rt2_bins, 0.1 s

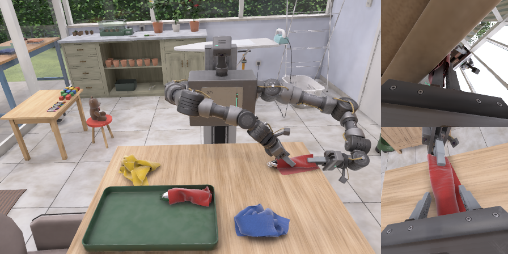R 456 283 46, -6 70 -71, 100 7 0, 62. L 449 376 29, 4 -100 3, 49 4 87, 7. Base. Camera 1459 -66 756, -88 -7 -48, -6 100 -4

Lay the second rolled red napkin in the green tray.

0 127 132 124 128 128 128 113 128 128 128 128 128 128 242 128 128 128
